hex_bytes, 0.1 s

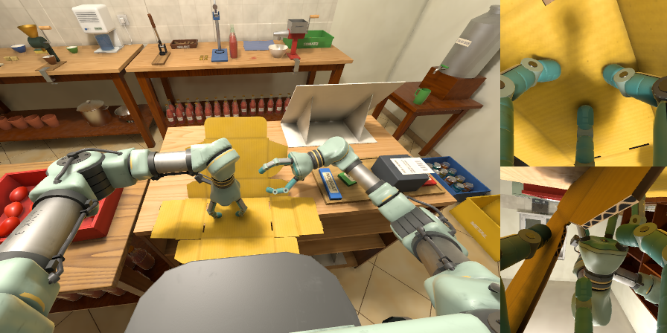R 51 468 392, -94 29 -19, 8 -36 -93, 67, tips 0 -42 147, 36 21 147, -35 21 146. L -71 548 319, 1 100 -1, -8 1 100, 47, tips 0 29 146, 30 -15 147, -30 -15 147. Base. Camera 1415, 0 73 68, 100 0 0

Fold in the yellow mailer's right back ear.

7F5805774800800800871800800800800800800800800800800800800800800800C77800800800800800800800800800800800800
